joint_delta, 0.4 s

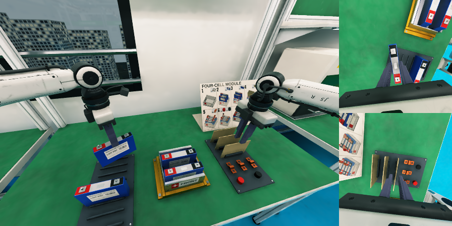R joints 103 72 -101 101 -86 91 -63, 434 -406 130, 0 0 -100, -100 -3 0, 22. L joints 106 29 -101 87 104 -89 -9, 501 137 168, -1 1 -100, -91 -42 0, 27. Torso joints 334. Base. Camera 157 -18 520, 80 -17 -58, -21 -98 0

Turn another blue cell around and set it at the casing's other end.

R500502500502500500500500 L540423500471546493867474 B500500500
